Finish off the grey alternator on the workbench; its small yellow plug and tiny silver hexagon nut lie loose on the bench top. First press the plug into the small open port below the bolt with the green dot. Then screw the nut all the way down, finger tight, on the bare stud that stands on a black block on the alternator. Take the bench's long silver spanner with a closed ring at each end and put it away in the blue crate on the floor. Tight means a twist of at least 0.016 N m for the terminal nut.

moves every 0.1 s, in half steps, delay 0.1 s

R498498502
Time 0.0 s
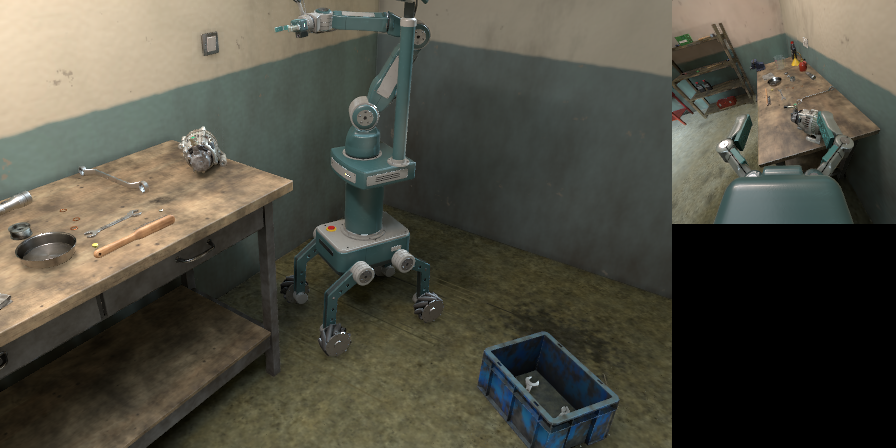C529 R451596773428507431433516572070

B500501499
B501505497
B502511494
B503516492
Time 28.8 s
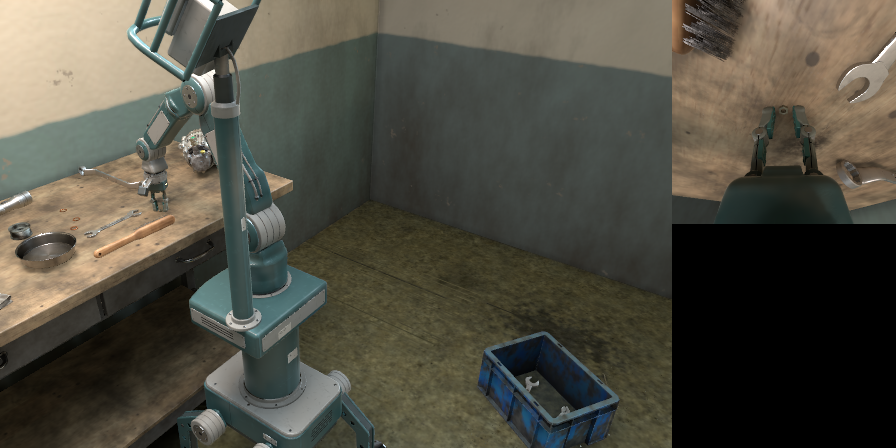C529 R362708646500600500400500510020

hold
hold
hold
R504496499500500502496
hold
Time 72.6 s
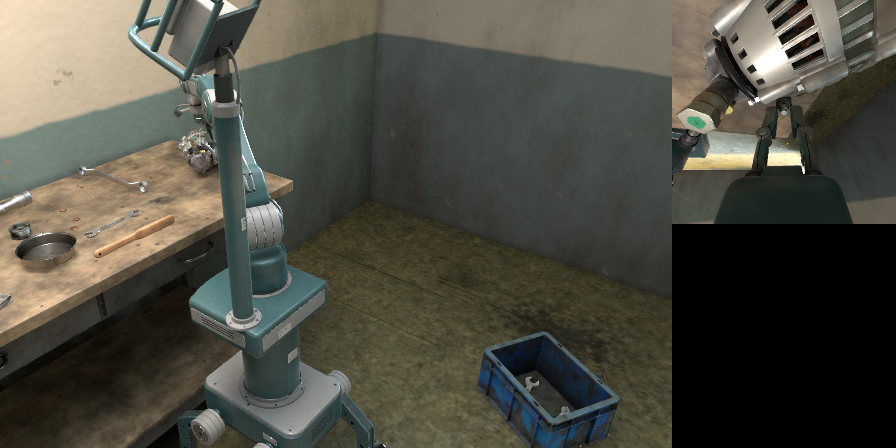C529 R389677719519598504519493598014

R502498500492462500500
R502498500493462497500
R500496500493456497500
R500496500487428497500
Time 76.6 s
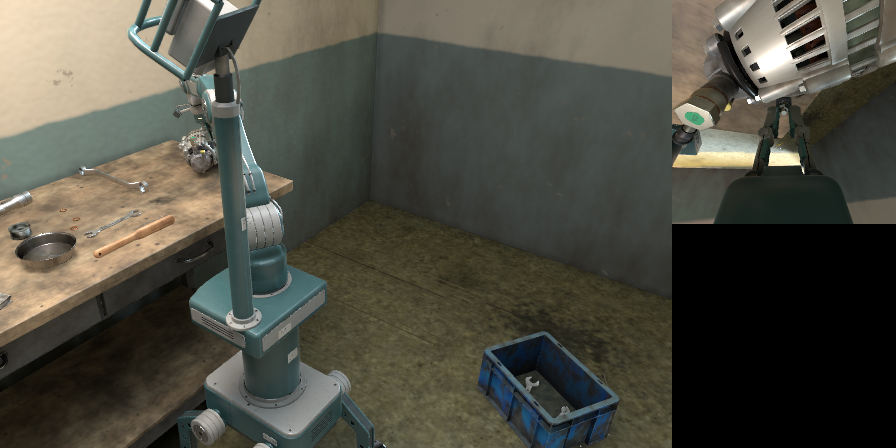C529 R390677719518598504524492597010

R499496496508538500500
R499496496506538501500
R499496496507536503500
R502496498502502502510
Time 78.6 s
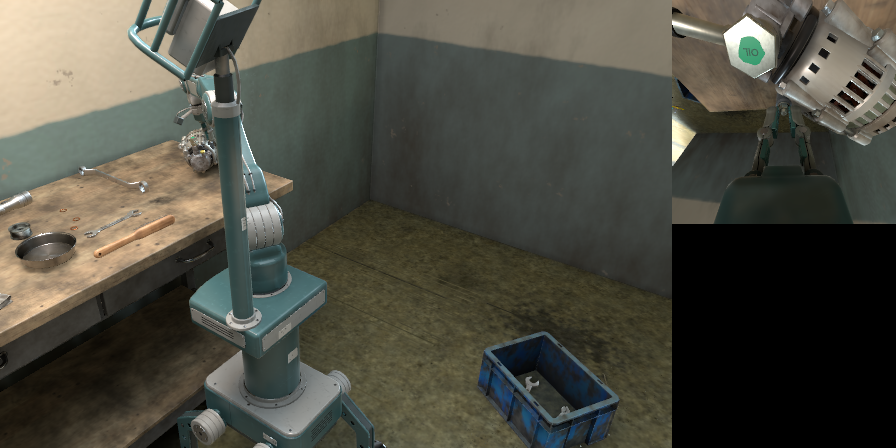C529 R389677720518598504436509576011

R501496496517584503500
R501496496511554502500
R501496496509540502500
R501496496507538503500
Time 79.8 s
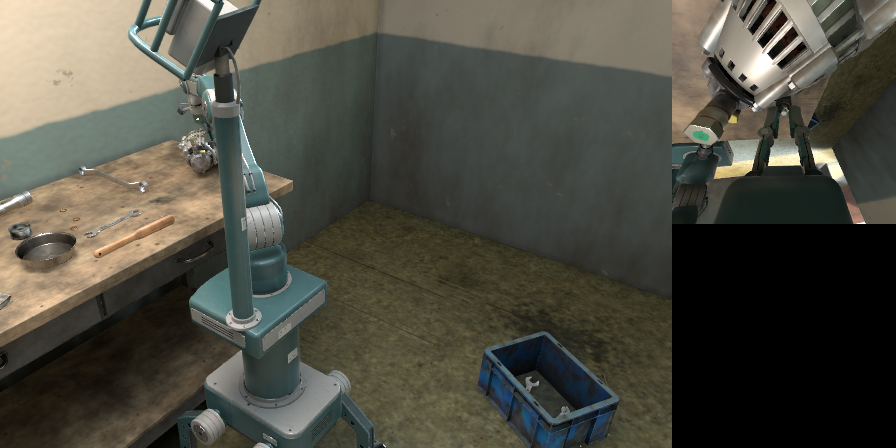C529 R389677719518598504547488587010

R502496498498492500504
R502496500487434498500
R502496502481398496500
R500496502478388494500
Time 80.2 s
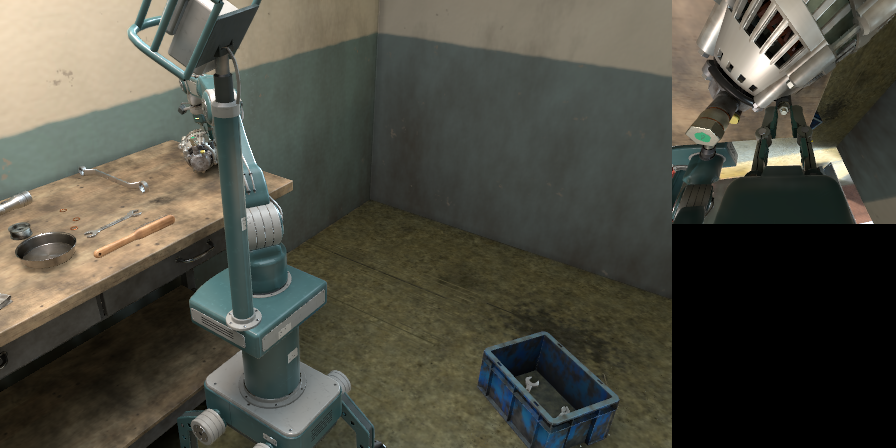C529 R389677719518598504539489591014

R500496502483406495500
R500498500487434498500
R502498500491454498500
R500498500493462497500
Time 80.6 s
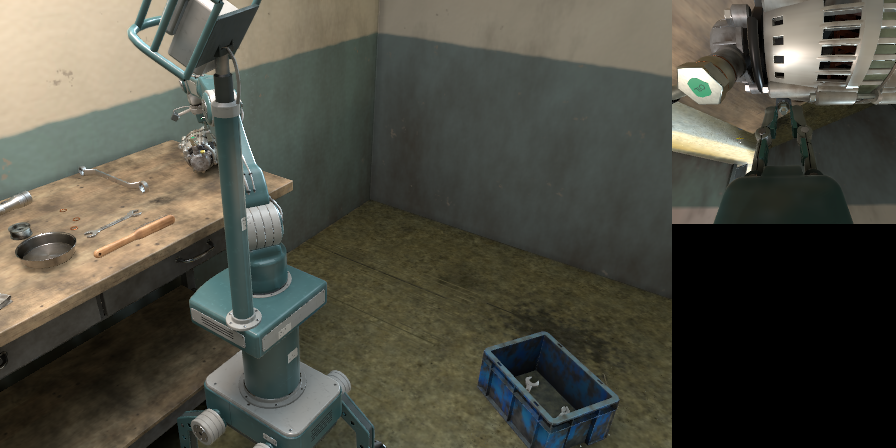C529 R389677720518598504473501596014

R500496498494462499500
R500496498494462499500
R500496500489446498500
R498498500483414495500
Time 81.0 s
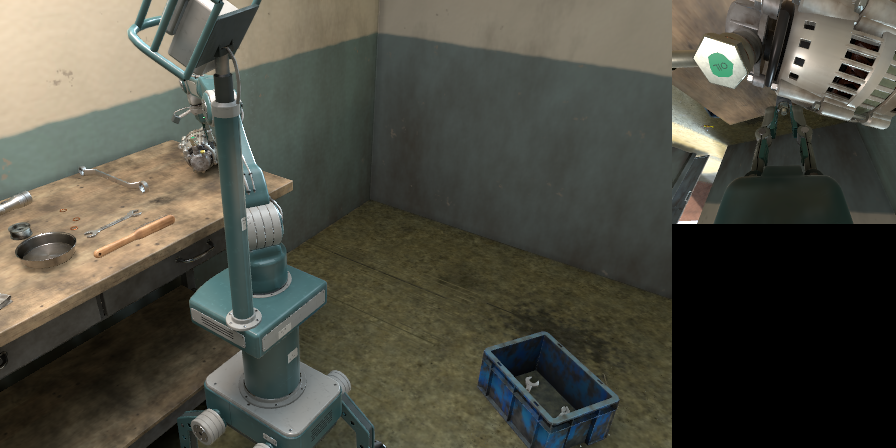C529 R389677720518598504446507584014

R500498500489444498486
R502496498506528501500
R503496495519594504500
R503496493522614506500
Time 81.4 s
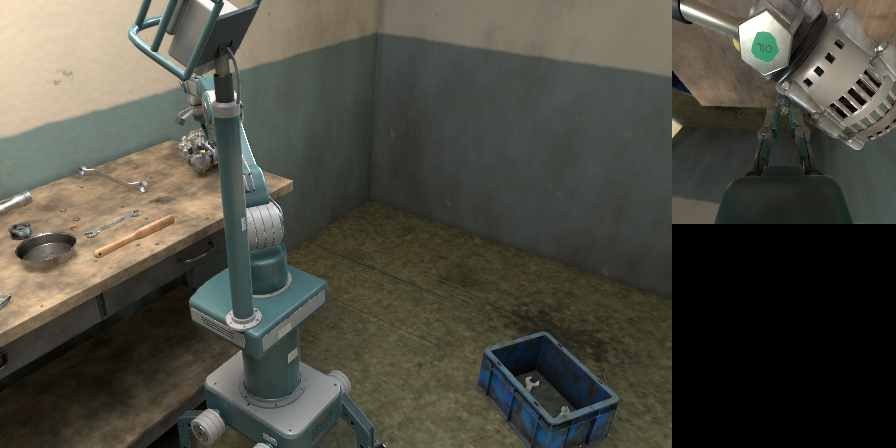C529 R389677721519598504427511568010

R501496494522618506500
R501496494524616505500
R501496494521600504500
R499496496513568503500
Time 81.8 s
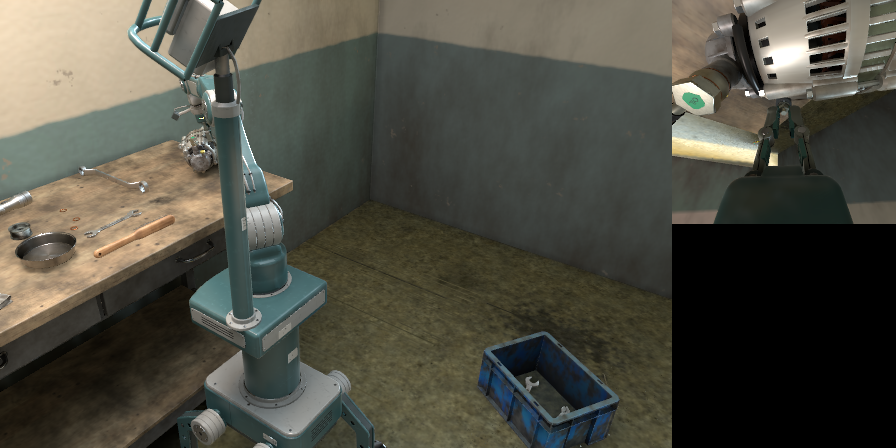C529 R390677720519598504504495600009

R499496496509546502500
R499496496509538502500
R499496496507536503500
R499496496507536503500
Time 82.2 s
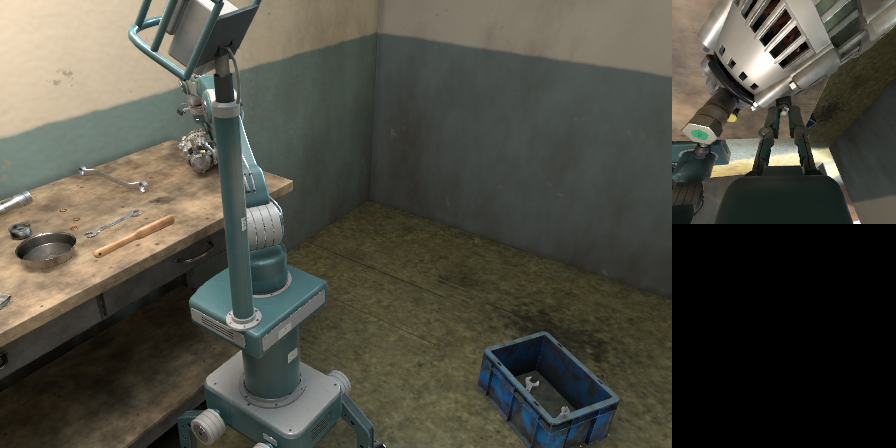C529 R390677719519598504545488589009

R500496498504526501510
R500496498500496500505
R502496498496472499500
R502496498494464499500
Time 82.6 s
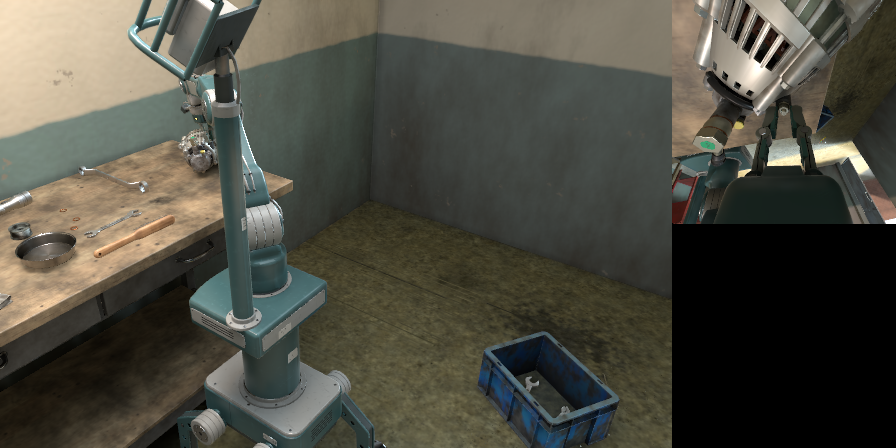C529 R389677719519598504557486581017

R502496500494462499500
R502496500492462500500
R502496500491456498500
R502498500487428497500
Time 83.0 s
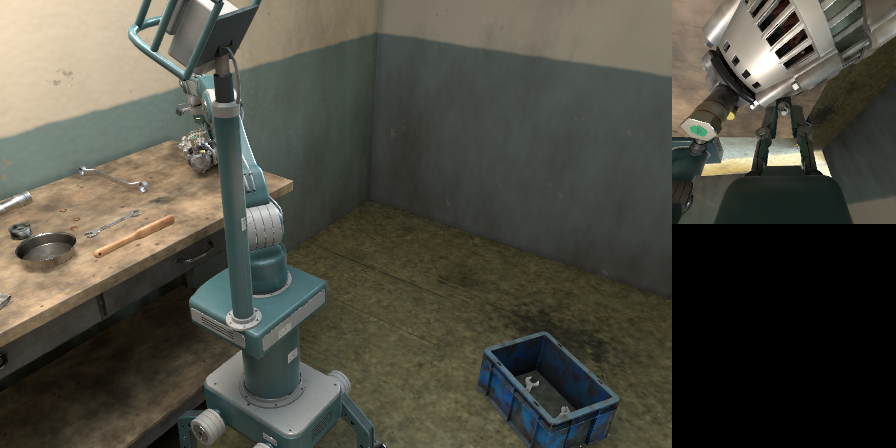C529 R389677719518598504533490594014

R500498500481398496500
R500496502478386494500
R500496502478392494500
R500496500485420497500
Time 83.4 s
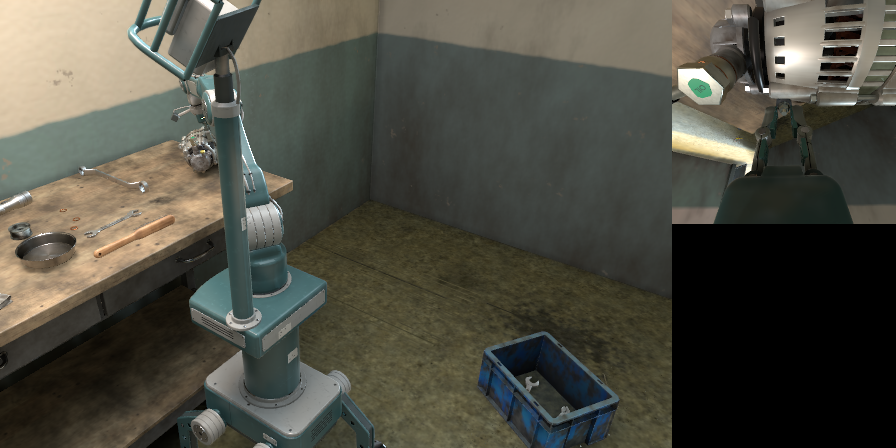C529 R389677720519598504466503594014

R500498500489448498500
R500496500492460500500
R500498500494462499500
R500496498494462499500
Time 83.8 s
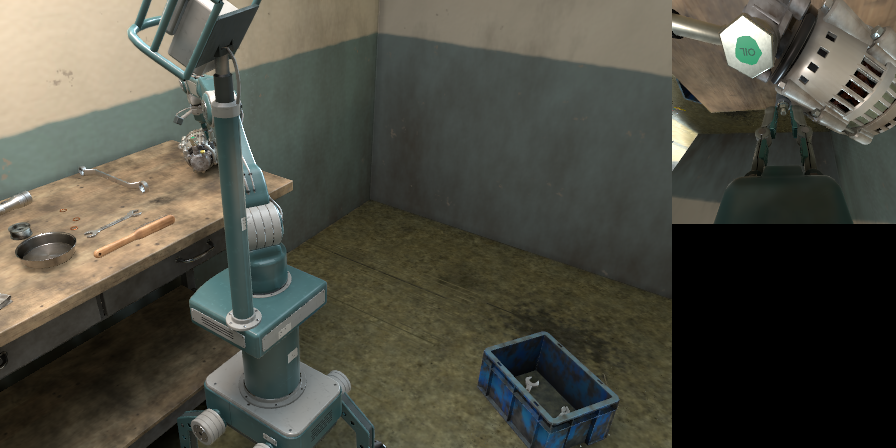C529 R389677721518598503427511568014

R500496498496474499486
R502496498506528501500
R503498495515584503500
R503498495521610504500
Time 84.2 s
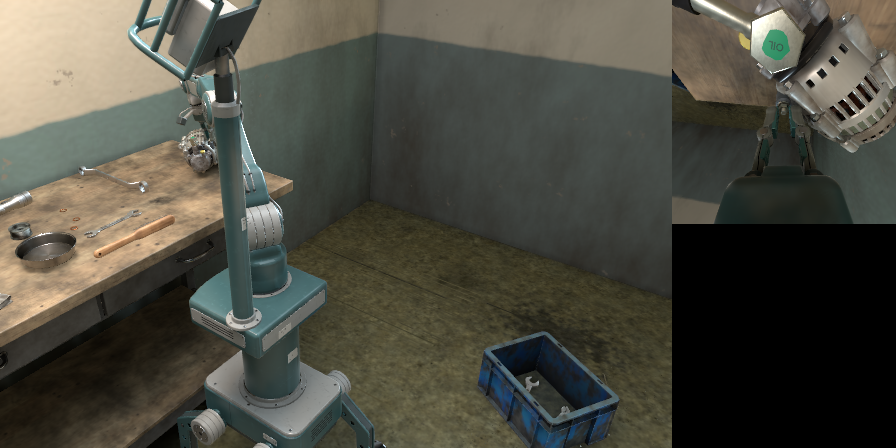C529 R389677721518598504422512561011

R503498493522614506500
R501498494524616505500
R501498494522616506500
R499498494522614506500
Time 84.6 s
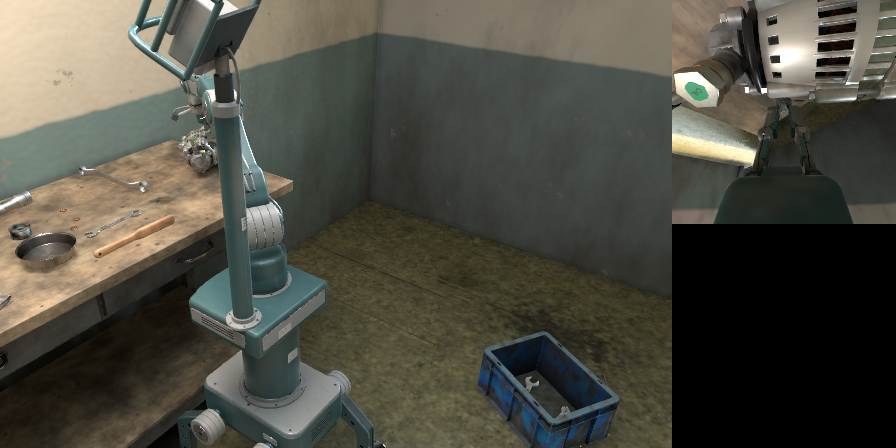C529 R390677720519598504494497600010

R499498494521606504510
R499498496511556502504
R502496498500498500500
R500496500494468499500
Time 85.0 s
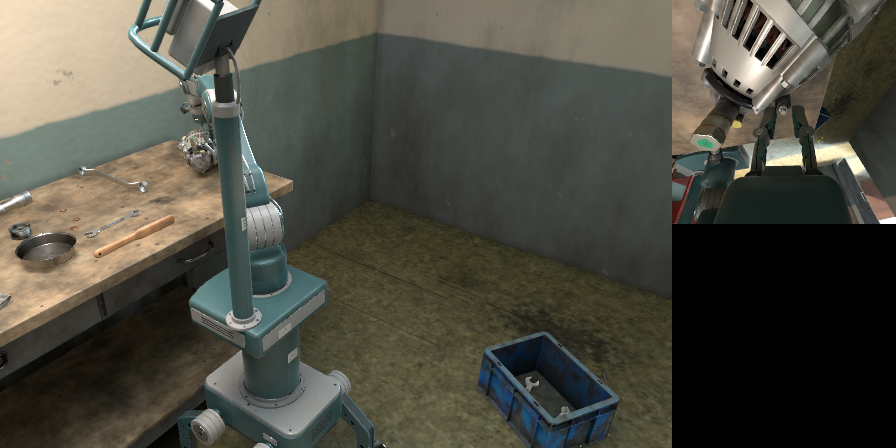C529 R390677719519598504558486580018

R502496500494462499500
R502496500494462499500
R502496498494462499500
R502496500487440497500
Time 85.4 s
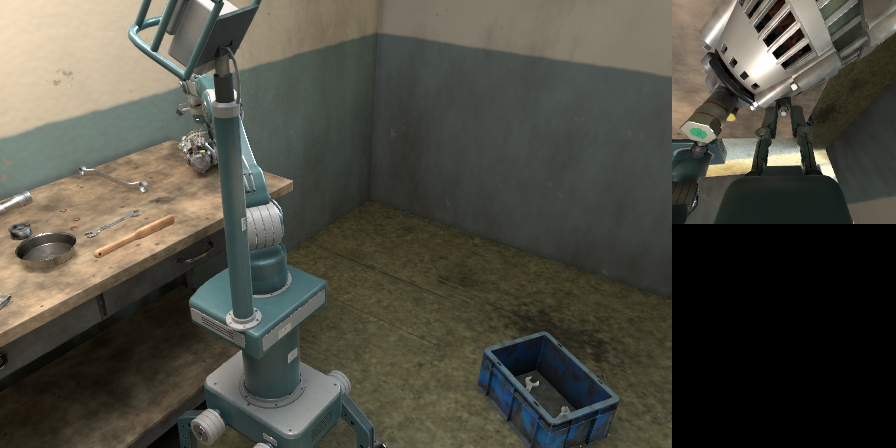C529 R389677719518598504535489593014

R502496502481408496500
R500498502479390496500
R500496502479384496500
R498496502478382494500
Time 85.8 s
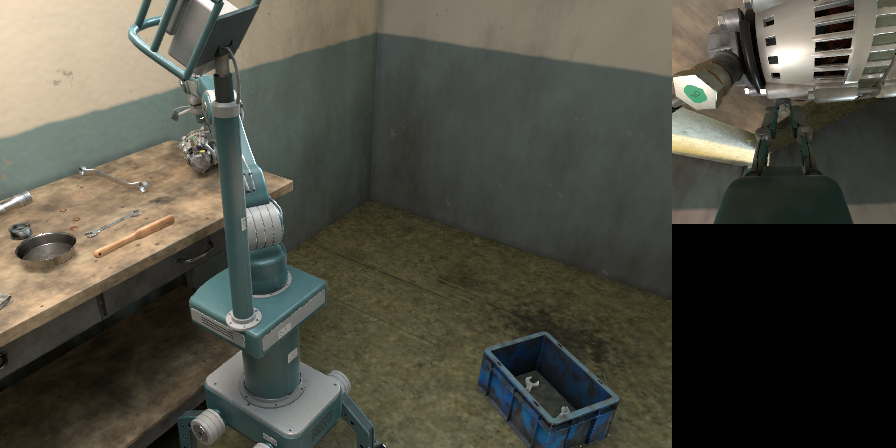C529 R389677720518598503475501597014

R498498500478386494486
R500498498491452498500
R504496497509544502500
R504496497520600506500
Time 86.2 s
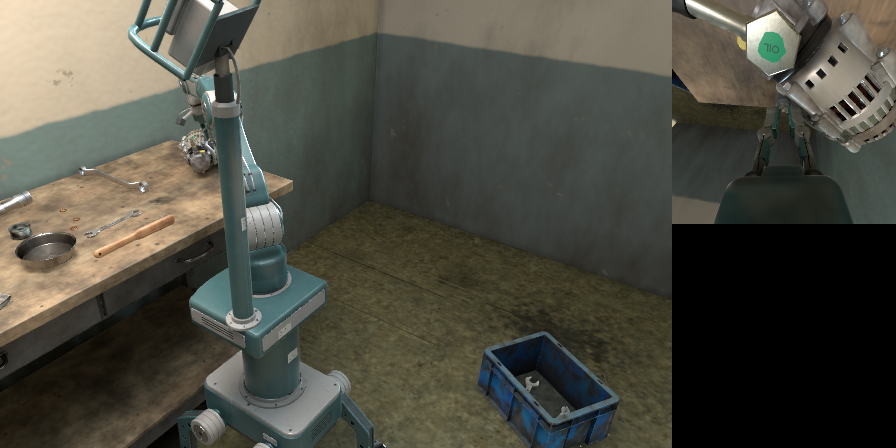C529 R389677720519598504420513559010

R503496495524616505500
R503496495519596504500
R501496496513564503500
R502496498509544502500
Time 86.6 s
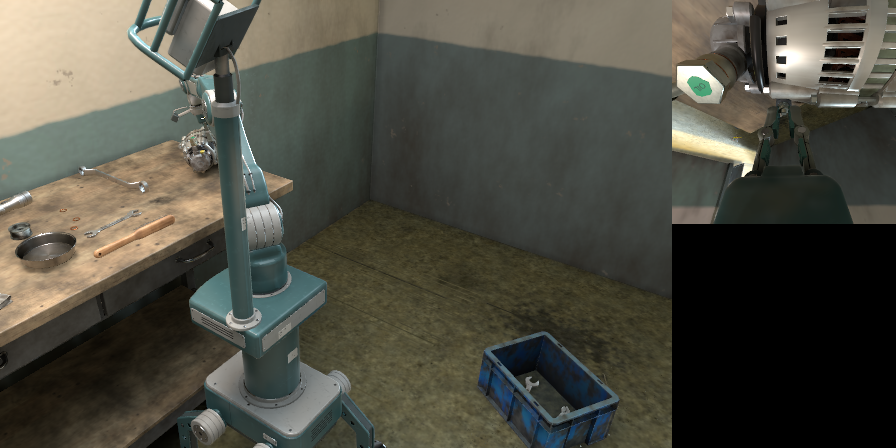C529 R389677720518598504481500598009

R502496498506538501500
R502496498506538501500
R502496498509538502500
R502496498509538502500
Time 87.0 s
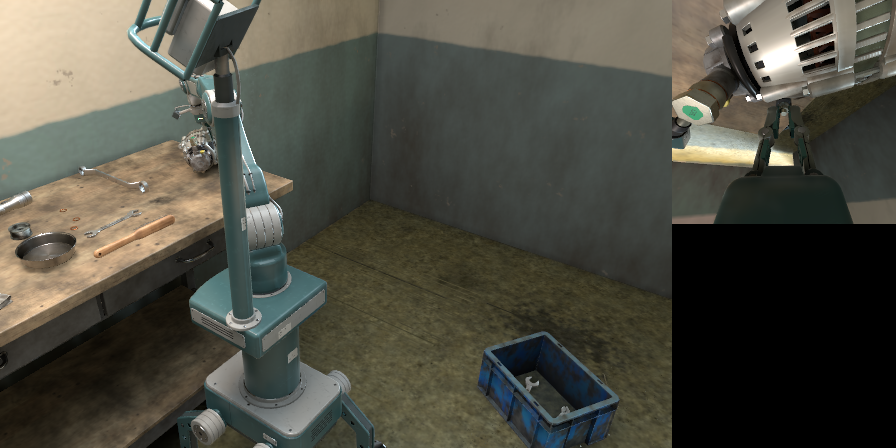C529 R389677720519598503512494599009

R502496498509536502500
R502496498507536503500
R502496498506538501500
R502496498508538500500
